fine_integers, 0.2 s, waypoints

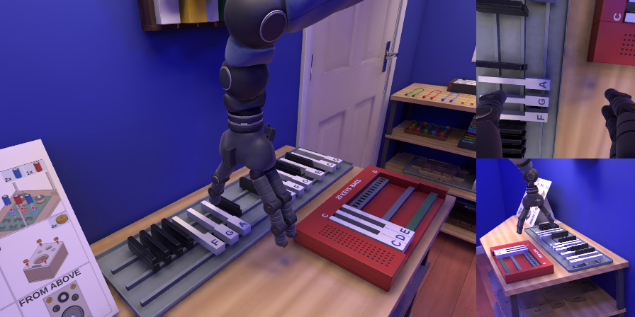R 797 6 81, 0 0 -100, -100 -7 0, 152, tips 0 -92 176, 15 90 178, -15 90 178. Base. Camera 442 356 438, 66 -61 -43, -69 -72 -3
79699,564,8094,22953,-21364,-2,15230,0,-9233,17636,1517,9042,17825,-1517,9020,17830,0,0,0

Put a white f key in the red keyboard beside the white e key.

82265,5183,7673,23137,-21348,-17,15230,0,-9223,17642,1517,9032,17833,-1517,8959,17890,3,2,-3
